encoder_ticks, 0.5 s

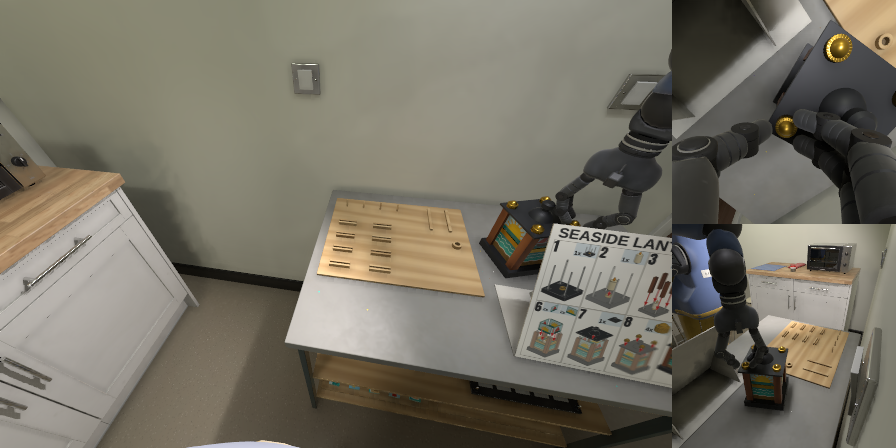R joints 128 46 -129 102 -76 23 85, 765 -385 191, 0 0 -100, 58 81 0, 22, tips 0 -24 176, 15 19 177, -15 21 178. Torso joints 589. Base. Camera 135 19 611, 70 24 -68, 32 -95 -1
3505,2573,585,3204,1185,2304,3018,22,0,-24,176,15,19,177,-15,21,178,589,0,0,2048

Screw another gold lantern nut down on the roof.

3526,2558,545,3204,1215,2319,2415,24,0,-25,176,15,23,178,-15,22,178,589,0,0,2048
